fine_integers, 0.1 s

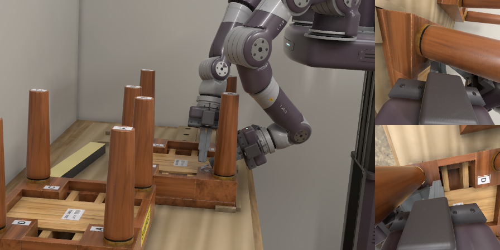R 360 285 963, 6 30 -95, 100 0 7, 0. L 329 272 949, 89 13 -43, 44 0 90, 0. Base. Camera 342 1794 1391, 4 -97 -22, -100 -5 6
36037,28528,96291,-20692,-20931,-3917,0,32918,27173,94858,14975,16256,10788,0,0,0,0

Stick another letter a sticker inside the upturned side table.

36038,28513,96170,-20674,-20909,-3959,0,32937,27155,94857,14968,16255,10781,0,1,-10,0
